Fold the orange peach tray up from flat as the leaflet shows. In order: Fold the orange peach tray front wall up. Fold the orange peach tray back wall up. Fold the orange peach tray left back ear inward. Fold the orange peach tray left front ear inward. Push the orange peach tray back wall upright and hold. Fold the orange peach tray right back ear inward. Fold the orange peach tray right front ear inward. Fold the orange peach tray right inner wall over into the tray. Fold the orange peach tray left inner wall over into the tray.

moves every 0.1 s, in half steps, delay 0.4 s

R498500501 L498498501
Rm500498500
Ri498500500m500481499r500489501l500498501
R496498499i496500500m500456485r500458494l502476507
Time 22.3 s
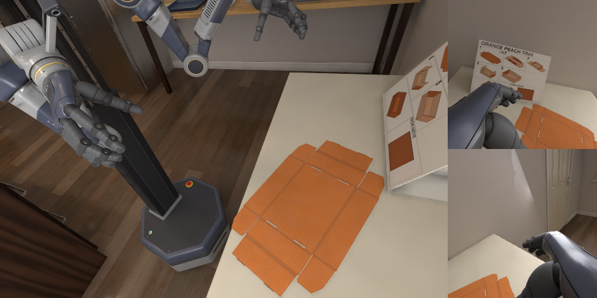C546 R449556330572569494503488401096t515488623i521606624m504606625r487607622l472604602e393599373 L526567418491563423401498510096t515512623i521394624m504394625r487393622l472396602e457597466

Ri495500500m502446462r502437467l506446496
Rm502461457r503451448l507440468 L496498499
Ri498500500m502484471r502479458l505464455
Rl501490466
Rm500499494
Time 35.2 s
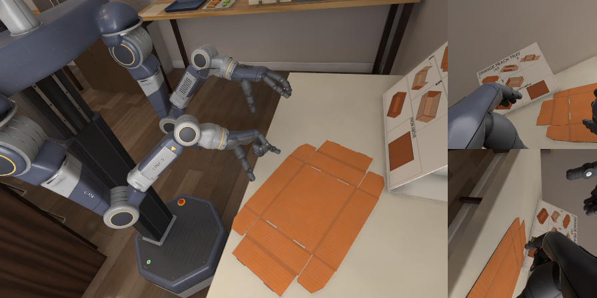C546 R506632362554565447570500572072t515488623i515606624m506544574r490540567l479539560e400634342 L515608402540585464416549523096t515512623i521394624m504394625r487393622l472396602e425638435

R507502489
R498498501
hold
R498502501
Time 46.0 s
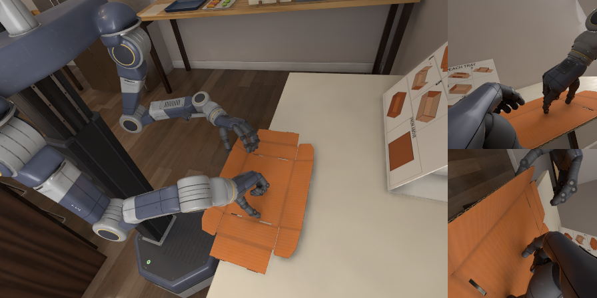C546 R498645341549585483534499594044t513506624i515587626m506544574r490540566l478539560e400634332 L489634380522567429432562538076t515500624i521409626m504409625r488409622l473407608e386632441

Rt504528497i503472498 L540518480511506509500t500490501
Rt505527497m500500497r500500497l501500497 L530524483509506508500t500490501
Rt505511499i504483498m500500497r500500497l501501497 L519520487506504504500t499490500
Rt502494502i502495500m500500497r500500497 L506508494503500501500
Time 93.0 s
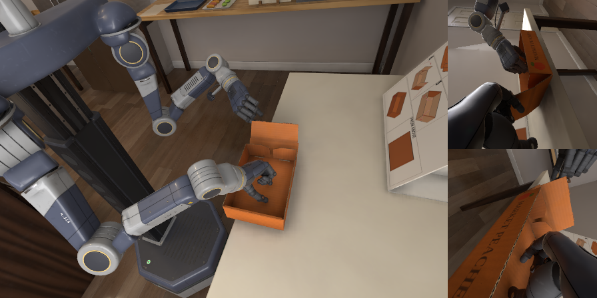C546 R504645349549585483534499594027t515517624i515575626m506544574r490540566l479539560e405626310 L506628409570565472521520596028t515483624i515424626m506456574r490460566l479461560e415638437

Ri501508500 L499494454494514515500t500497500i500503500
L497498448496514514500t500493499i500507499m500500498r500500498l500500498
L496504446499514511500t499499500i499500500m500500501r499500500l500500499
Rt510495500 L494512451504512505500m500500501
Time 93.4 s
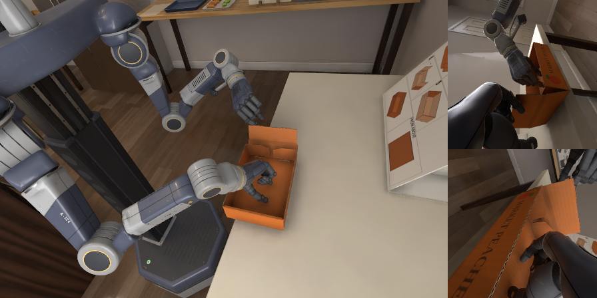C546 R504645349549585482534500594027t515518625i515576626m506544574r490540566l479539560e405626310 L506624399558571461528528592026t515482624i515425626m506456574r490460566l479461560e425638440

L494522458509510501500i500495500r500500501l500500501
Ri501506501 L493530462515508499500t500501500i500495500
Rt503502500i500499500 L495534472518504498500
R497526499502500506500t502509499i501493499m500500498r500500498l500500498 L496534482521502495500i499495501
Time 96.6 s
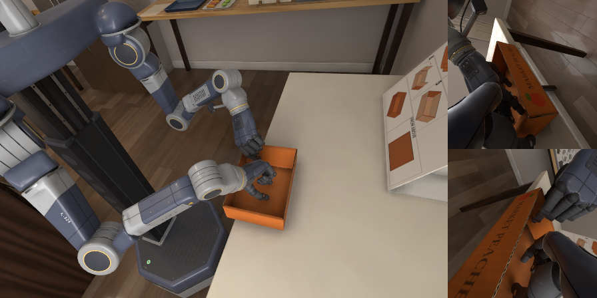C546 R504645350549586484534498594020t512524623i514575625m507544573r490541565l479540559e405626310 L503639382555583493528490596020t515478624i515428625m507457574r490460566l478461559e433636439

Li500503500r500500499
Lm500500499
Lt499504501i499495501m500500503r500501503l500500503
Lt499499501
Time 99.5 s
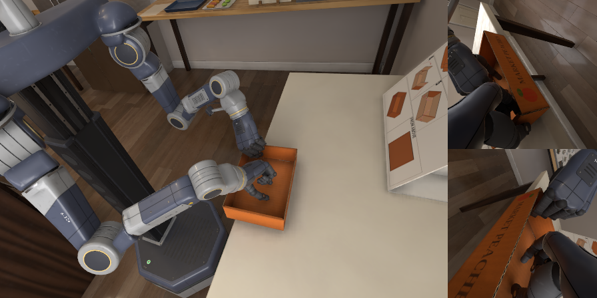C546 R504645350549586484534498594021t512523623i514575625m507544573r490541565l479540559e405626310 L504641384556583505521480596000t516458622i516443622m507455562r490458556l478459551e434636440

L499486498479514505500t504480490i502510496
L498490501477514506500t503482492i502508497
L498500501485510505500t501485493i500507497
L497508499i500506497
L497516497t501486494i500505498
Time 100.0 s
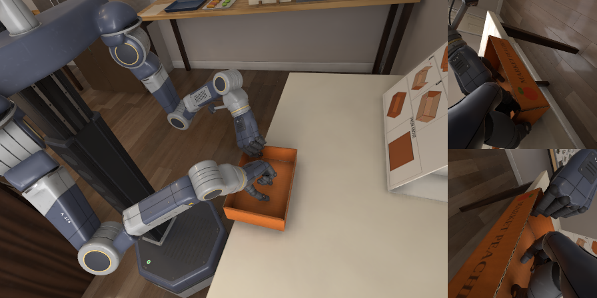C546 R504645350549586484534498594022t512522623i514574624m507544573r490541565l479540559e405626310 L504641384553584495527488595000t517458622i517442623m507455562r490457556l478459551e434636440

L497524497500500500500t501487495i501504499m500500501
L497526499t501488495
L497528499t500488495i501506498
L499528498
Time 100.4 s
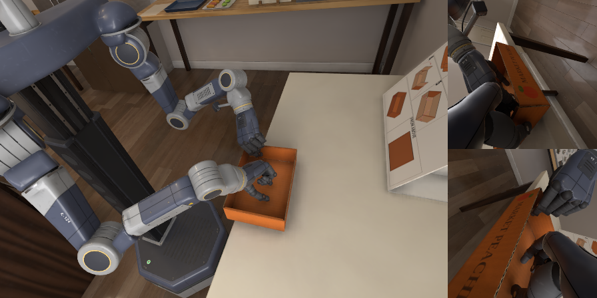C546 R504645350549586484534498594022t512522623i514574624m507544573r490541565l479540559e405626310 L504641384551585485533497594000t517458622i516442623m507455562r490457555l478459551e433636441

hold
Lt501488496i501505498
hold
hold
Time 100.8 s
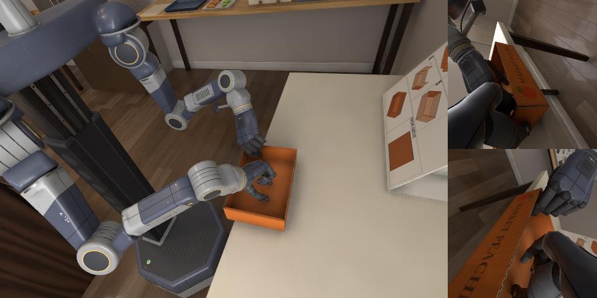C546 R504645350549586484534498594022t512522623i514574625m507544573r490541565l479540559e405626310 L504642384552584485532497595000t516459622i517442623m507454561r490457555l478459551e431636441

L497518499t502479490i502514494m500501503r500500501l500500501
L497508499t504470483i504523488
L499502498t504469483
L499498498t503475488i503519491m500501501
L499496498t501492497i502507498m500500501
Lt499502500i498500500m500499499
Lt498503500i495498500m500499499
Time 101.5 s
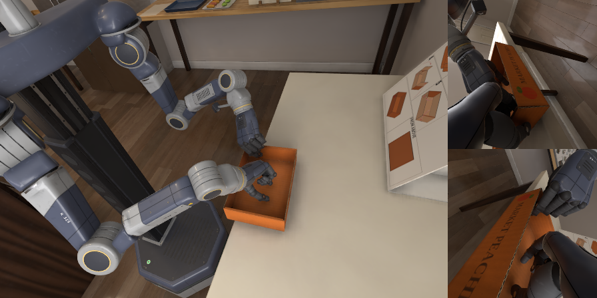C546 R504645350549586484534498594022t512521623i514574625m507544573r490541565l479540559e405626310 L504641384551585485532497595000t516458622i517443622m507454561r490457556l478459551e432636441

Lt499503500i498497500
Lt500503500i499496500
Lt499504500m500500501
Lt499507500i499499500m500501503r500501502l500500501
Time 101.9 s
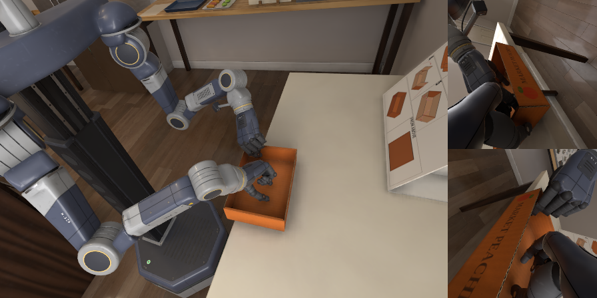C546 R504645350549586484534498594022t512521623i514574624m507544573r490541565l479540559e405626310 L504641383551585485533497595000t517460623i519442623m507454562r490457557l478459551e433636441

Lt499509501i499498501m500502507r500502504l501502503
Lt500508501i499496502m500501506r500502506l500501502
R499520498t503497501 L500494500t500508501i499493502m500501504l501501505
R501504497t503496501i501503501m500500501 L496458501m500502506r500499503l501501504
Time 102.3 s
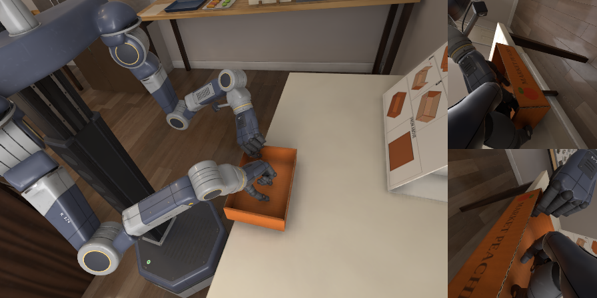C546 R504645350549586484534498594022t512521623i514574624m507544573r490541565l479540559e405626310 L504641383551585485533497594004t516465623i517437623m507454562r490457557l478459551e432636441

R508486493t503494501i501504501r500500501l500499501 L493418504t500504500i500496500r500500502l500500503
R540480486497498499500t502494501i501505501m500500502 L483406518500498494500t500505500i500495500r500501503l500500502
R569482481496498493500i500503500 L473416532499494490500m500499502
R572490475 L482438534499490490500t500504500i500496500
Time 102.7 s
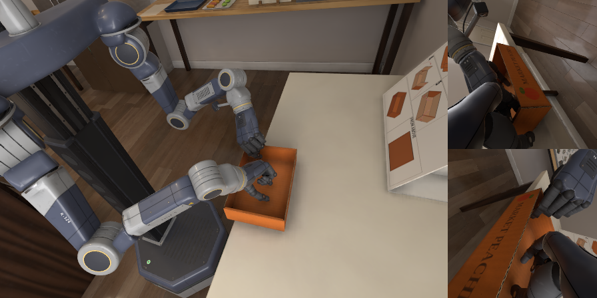C546 R504645350548586484534498594022t512521623i514574625m507544573r490541565l479540559e405626310 L504639383551585485533497594016t515475624i515432625m507456569r490459563l478460556e433636441

R561494475499504498500 L499460528499488492500t500504500i500496500l501500501
R552498474 L511472526498488494500
R547502476499504498500 L513476525498488494500t500504500i500496500
R534502482499504498500e524478496 L515480525500490494500
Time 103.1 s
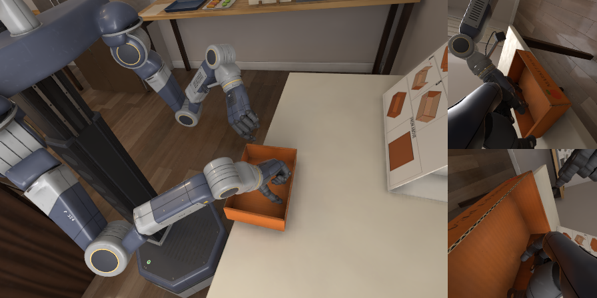C546 R515642346549585482533500594031t515515625i515579626m507543575r490540566l479539560e413621308 L501620388556582486530496595023t515480624i515426625m507457573r490460566l478461559e441634441

R520496489500504500500 L517482526500488494500t500504500i500497500
R501478497 L519486525498488494500
R483456506 L523490524498488494500t500504500i499497500
R467432509 L529492524497488492500
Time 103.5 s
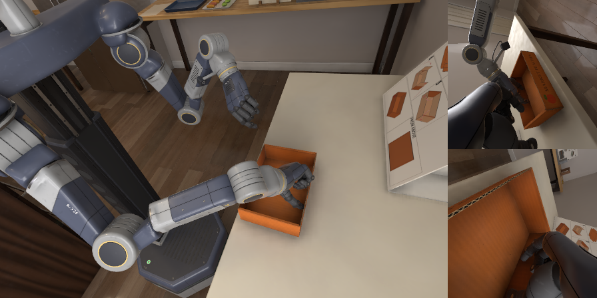C546 R527642341549585481536500593032t515514625i515579625m507544575r490540566l479539560e422614308 L503614394561579491521496598030t515484624i515422625m507457574r490460566l479461559e443633442

R456420507499502498500t500499500i500501500 L531494521499490492500i500498500
R445434493499506496500 L519498513501494496500
R434454480496510495500t500498500i500502500
R429464471494512494500i500502500
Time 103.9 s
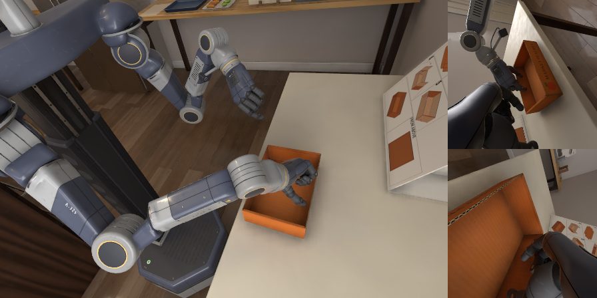C546 R527636341549585480537500593032t515514625i515579625m507544575r490540566l479539560e424612307 L509611400565576495511496599036t515488624i515419625m507457574r490460566l479461559e445633443

R427466466494512494500t500497500i500503500
R423468461494512494500
R421472455494512494500t500497500i500502500
R419474449494512494500
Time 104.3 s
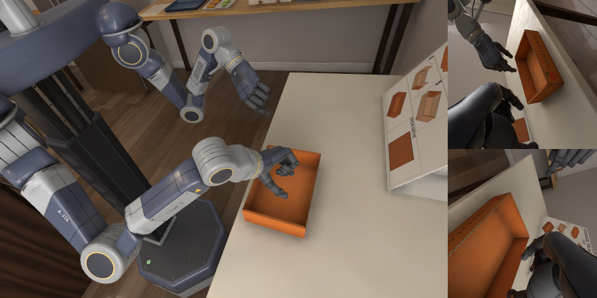C546 R514622338551583476542501591034t515513625i515581625m507544575r490540566l479539560e418614303 L513610402567574498508496600037t515489624i515417625m507457574r490460566l479461559e445632444

R416476446494512494500t500498500i500502500e437522496
R414480441494512496500i500502500
R419484441496512495500
R448490465497508497500
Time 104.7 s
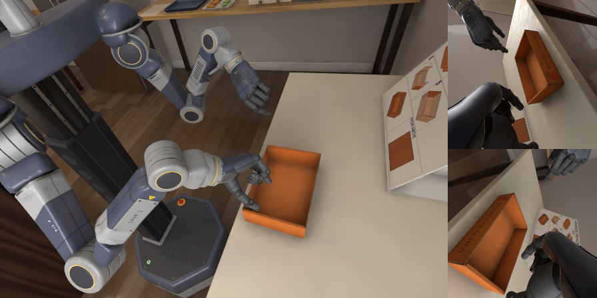C546 R498615328553578467550502586038t514510625i515583625m507544575r490540566l479539560e406620300 L512610402567574498508496600037t515489624i515417625m507457574r490460566l479461559e445632444

R482498489
hold
hold
hold
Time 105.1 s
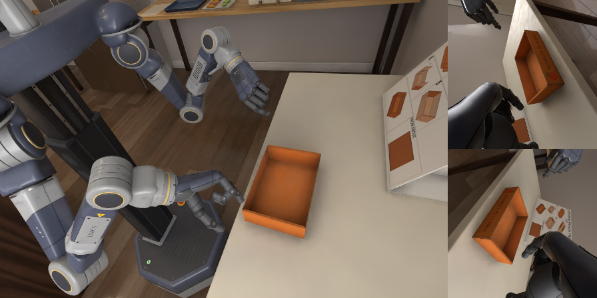C546 R481610316554574460558502581041t515509625i515585625m507544575r490540566l479539560e392626301 L512610402567574498508496600037t515489624i515417625m507457574r490460566l479461559e445632444

hold
R496498499 L496498501
R496496499 L494496502
hold
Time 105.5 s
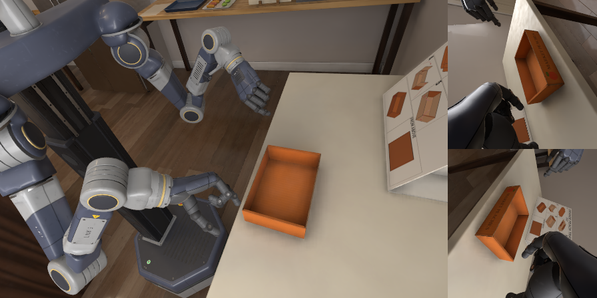C546 R480611315553574459558503581041t515509625i515585625m507544575r490540566l479539560e390626302 L513610402567574498508496600037t515489624i515417625m507457574r490460566l479461559e445632444

hold
hold
hold
hold
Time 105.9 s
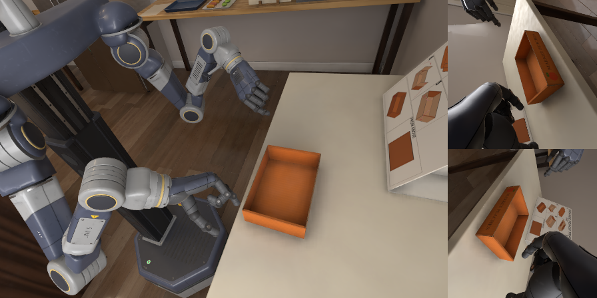C546 R480610315553574459558503581041t515509625i515585625m507544575r490540566l479539560e390626301 L512610402567574498508496600037t515489624i515417625m507457574r490460566l479461559e445632444

hold
hold
hold
hold
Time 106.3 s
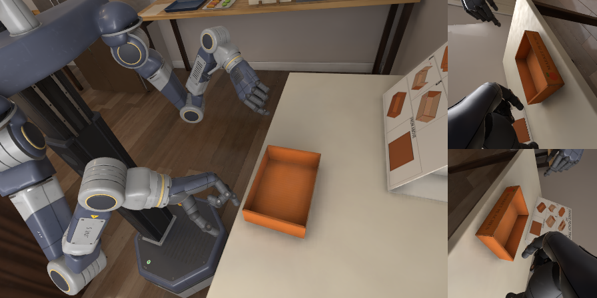C546 R480610315553574459558503581041t515509625i515585625m507544575r490540566l479539560e390626301 L512610402567574498508496600037t515489624i515417625m507457574r490460566l479461559e445632444

hold
hold
hold
hold
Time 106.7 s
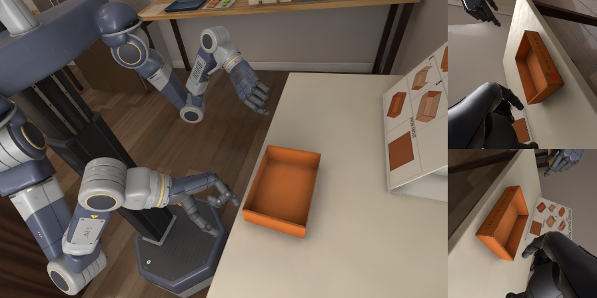C546 R480610315553574459558503581041t515509625i515585625m507544575r490540566l479539560e390626301 L512610402567574498508496600037t515489624i515417625m507457574r490460566l479461559e445632444

done
